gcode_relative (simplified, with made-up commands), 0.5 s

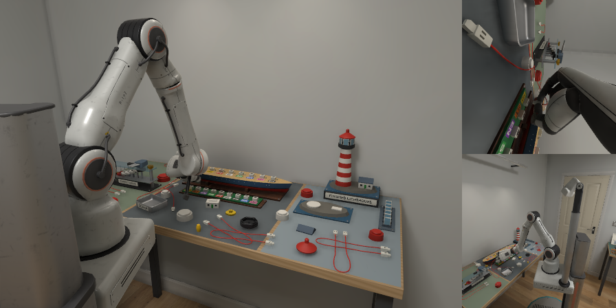R 654 -99 51, 79 -24 -57, 34 94 8, 0, tips 26 53 154, 27 80 157, 9 64 88, -15 62 78, -32 60 71. Base. Camera -574 -410 534, 95 11 -29, 11 -99 -2

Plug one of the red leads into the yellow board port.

G91 G1 X-0.5 Y-1.7 Z-11.5 A-0.3 B-0.8 C0.8 S0.0
